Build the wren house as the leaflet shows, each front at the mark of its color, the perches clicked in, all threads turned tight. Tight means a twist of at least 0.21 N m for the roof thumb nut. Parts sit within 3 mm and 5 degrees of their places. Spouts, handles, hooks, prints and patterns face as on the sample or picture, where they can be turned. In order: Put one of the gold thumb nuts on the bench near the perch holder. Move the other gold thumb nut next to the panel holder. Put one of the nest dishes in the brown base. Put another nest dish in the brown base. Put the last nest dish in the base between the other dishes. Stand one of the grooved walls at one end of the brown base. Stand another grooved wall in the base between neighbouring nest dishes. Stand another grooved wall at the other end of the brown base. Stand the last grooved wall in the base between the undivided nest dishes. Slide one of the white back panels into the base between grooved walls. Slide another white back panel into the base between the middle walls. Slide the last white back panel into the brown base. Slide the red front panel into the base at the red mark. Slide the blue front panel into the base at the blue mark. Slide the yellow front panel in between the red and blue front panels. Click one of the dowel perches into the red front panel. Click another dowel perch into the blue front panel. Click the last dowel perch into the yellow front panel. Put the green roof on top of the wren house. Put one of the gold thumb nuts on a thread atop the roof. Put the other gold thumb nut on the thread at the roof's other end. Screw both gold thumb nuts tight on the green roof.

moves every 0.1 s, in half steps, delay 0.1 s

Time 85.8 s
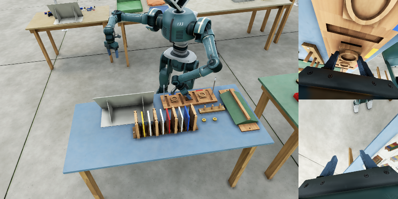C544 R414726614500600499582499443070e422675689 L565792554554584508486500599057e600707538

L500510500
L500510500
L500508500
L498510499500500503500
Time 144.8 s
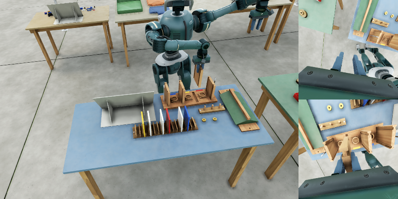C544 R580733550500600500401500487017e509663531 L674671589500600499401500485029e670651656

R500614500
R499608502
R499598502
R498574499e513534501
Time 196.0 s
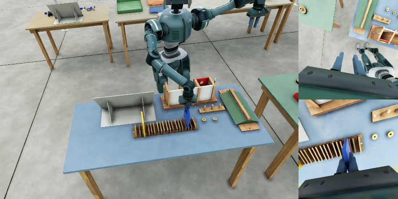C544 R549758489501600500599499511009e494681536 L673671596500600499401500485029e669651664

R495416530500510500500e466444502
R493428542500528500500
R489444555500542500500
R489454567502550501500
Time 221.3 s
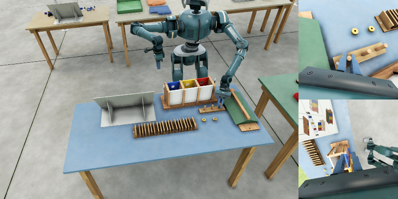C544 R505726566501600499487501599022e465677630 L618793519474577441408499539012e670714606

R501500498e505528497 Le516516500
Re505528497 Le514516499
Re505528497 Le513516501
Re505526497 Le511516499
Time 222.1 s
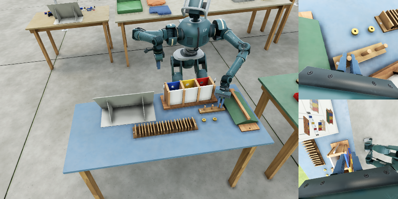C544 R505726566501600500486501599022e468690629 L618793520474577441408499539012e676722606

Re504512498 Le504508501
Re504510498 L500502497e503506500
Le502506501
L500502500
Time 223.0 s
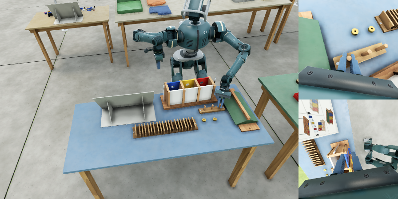C544 R505726566501600499486501599022e468692629 L618793519474577441408499540012e677724606

L500458500
L500424500
L500398500
L502386501
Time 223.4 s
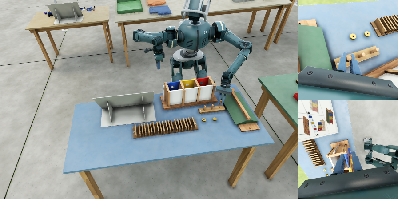C544 R505726566501600500486501599022e468692629 L618777519474576441408499539012e680716607

L502388504500500500500e512440511
L506400511
L516414522500502497500
L526436537498514485500
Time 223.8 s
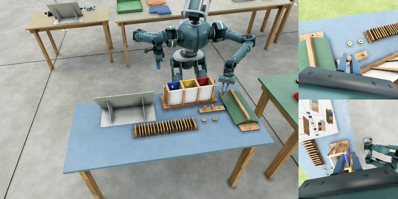C544 R505726566501600500486501599022e468692629 L620755522474577441408500540012e684704611

L536454547495528472500
L542476561495534466500
L551490572495536463500
L557498577496536462500
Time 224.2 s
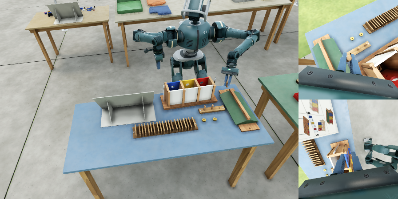C544 R505726566501600500486501599022e468692629 L629748535479580443423523560012e694698619

L559500578496536462500e552482556
L558502580496536462500e549484559
L556502579496536462500e548492561
L559502578496536462500e548500564
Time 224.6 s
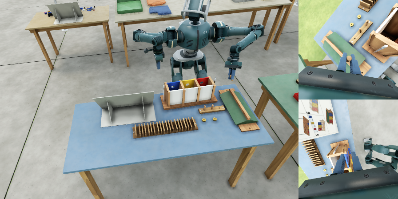C544 R505726566501600500486501599022e468692629 L642748553488582445452544576012e705695632

R503498500 L558502580495536463500e546500569
R507490501 L552504575495536463500e538504566
R520486502 L541504568496536462500
R558506501 L525504562496536462500
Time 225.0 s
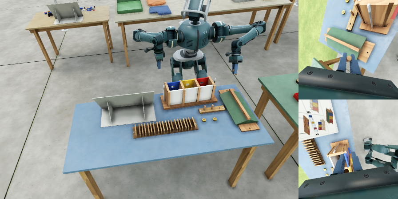C544 R507724567502600500486501599022e469691628 L653749570496582444489556582012e714697647

R597532502 L505504552496534462500
R614544504 L484508542496536462500
R616546504 L464508532495536463500
R616546504500500500500e554478451 L443510522495536463500
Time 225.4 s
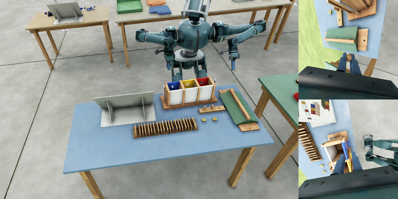C544 R530732567501600500486501599022e477688619 L650750579503580441527557578012e714695647

R616546504 L426512515495536463500
R618546502 L414512507495536463500e415448409
R615546503 L408510504496536465500
R615544503 L405510505495536463500
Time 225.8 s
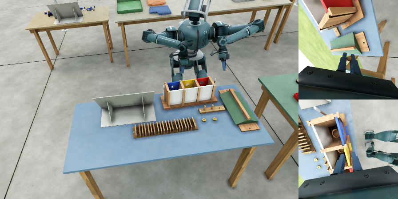C544 R556742568500600500486500599022e492684607 L632753582509576436562546564012e697685629

R616544504 L405512505495536463500
R619544504 L404512503495536463500
R612546503 L405512505496536465500e374478453
R597558502 L404510506495536463500
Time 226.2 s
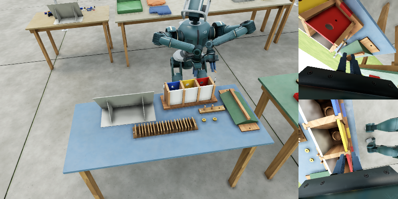C544 R581752569500600500487500599022e513686597 L611755582512571431587527542012e670679614

R577572501 L405512505495536463500
R542586497 L414526504495536466500
R515590498e524534484 L431538503497532470500
R501572498e512528489 L453554502497518482500
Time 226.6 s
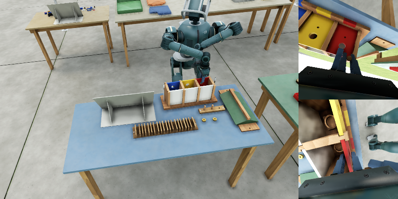C544 R592770569500600500487500599022e524693592 L592761583511565425599503517012e645680609

R497546500 L475562502500506494500
R497526500 L489554501
R500512500 L497538500
L502522501
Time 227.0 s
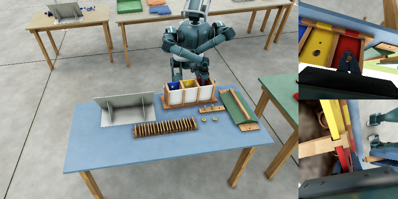C544 R592777569500600500487500599022e525696591 L589772583511565425599500514012e637688606

R500500500500500500478
L500502500
hold
hold
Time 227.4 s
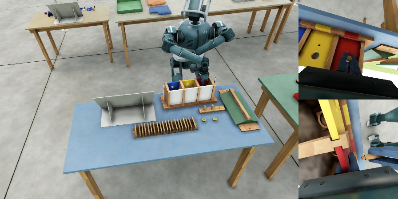C544 R592777569501600500487500599009e525696591 L589773583511565425599500514012e637688606

hold
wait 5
L501516496
L502532489498500499500
L502542483e496540486
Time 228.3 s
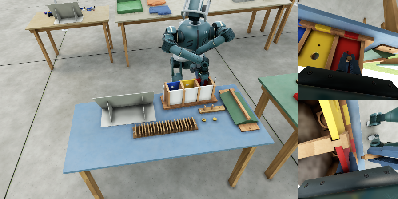C544 R592777569500600500487500599009e525696591 L589776583511565425599500514012e636691605

L502542480e507550483
L504532480e511536488
L504516480e507516495
L502504486e507506498
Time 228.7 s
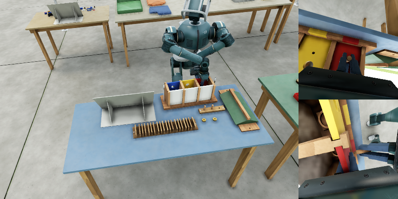C544 R592777569501600500487500599009e525696590 L590783578511564424599500514012e638698602

L501500493
L500500497
hold
hold
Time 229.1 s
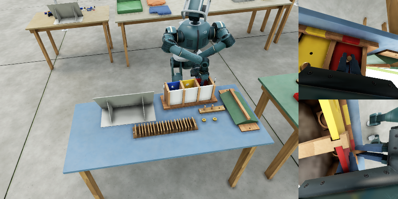C544 R592777569500600500487500599009e525696591 L590784577511564424599500514012e638698602

hold
L500500497
L501500493
L501500490
L501500490
L502500491
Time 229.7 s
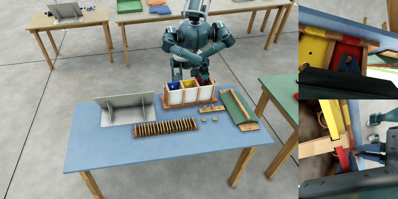C544 R592777569500600500487500599009e525696591 L590784575511564424599500514012e639698602

L501500493
hold
hold
R500500503503500500500 L501500496
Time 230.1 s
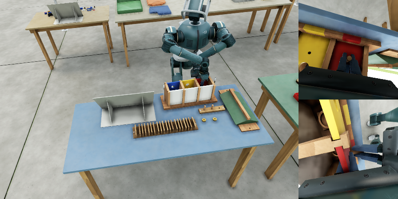C544 R592777569501600500487500599009e525696591 L590784574511564424599500514012e639698602

R500500506504500501500 L501500493
R501500508506500502500 L501500490
R498500511507500501500 L502500489497498500500
R498500514509500502500 L502500486
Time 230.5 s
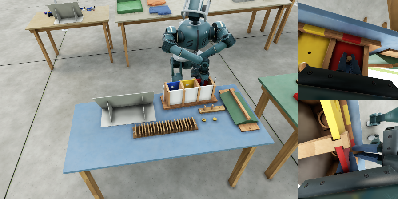C544 R592777569501600501487500599009e525697590 L590784574511564424599500514012e639698602

R498500517511500502500 L503500484
R498500520 L503500481
R498500520513500503500 L504500480
R499500523 L506500476
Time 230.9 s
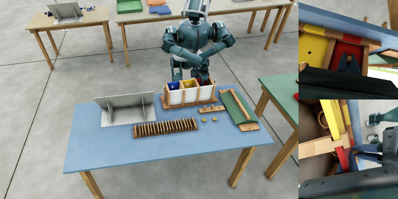C544 R592777569501600502487498599009e525697590 L590783574511564424599500514012e639698602

R497500524516500503500
L506502476
L506502476
R499502523513500503500 L506502478
R498502520510500504500 L504502480
R498502517509500502500 L503502484
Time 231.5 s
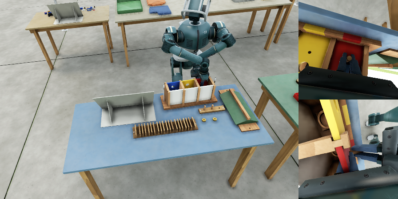C544 R592777569500600502487498599009e525697590 L590783574511565425599500514012e639698602

R498500514506500502500 L503502487
R499500510504500501500 L504500490
R501500508502500501500 L502500491
R500500506 L501500496
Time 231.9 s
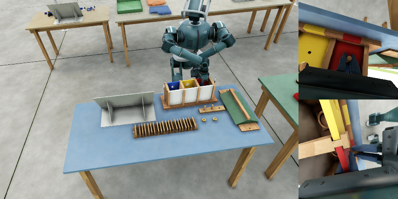C544 R592777569501600501487499599009e525697590 L590783574511564424599500514012e639698602

R500500503500500500500 L501500498
R501500498497500500500 L502500501
R501500496497500500500 L499500504
R500500494497500500500
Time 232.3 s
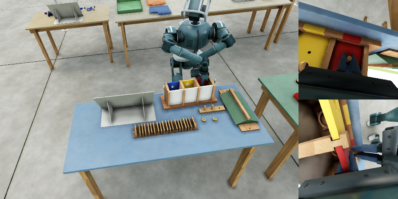C544 R592777569500600499487501599009e525696591 L590783574511564424599500515012e639698602

hold
hold
R500500497500500500500 L500500503
R498500499500500500515 L499500502500500500514
R500500500
